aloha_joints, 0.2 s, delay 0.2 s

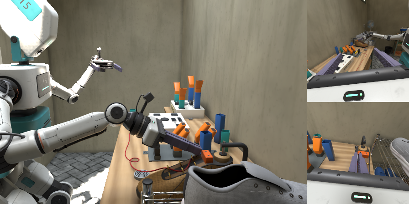R joints 44 63 -31 88 -137 45 28, 687 -502 146, 90 -13 -42, -14 -99 0, 5. L joints 33 50 18 101 -58 89 -31, 439 274 323, 32 -94 -15, -94 -33 7, 128. Torso joints 214. Base. Camera 445 -1091 431, 18 96 -22, 98 -18 1
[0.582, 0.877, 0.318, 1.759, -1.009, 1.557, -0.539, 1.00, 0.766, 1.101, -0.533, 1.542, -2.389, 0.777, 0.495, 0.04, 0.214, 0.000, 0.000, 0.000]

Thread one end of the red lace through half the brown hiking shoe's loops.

[0.582, 0.877, 0.318, 1.759, -1.010, 1.557, -0.539, 1.00, 0.948, 1.161, -0.568, 1.512, -1.927, 0.903, 0.016, 0.00, 0.214, 0.000, 0.000, 0.000]
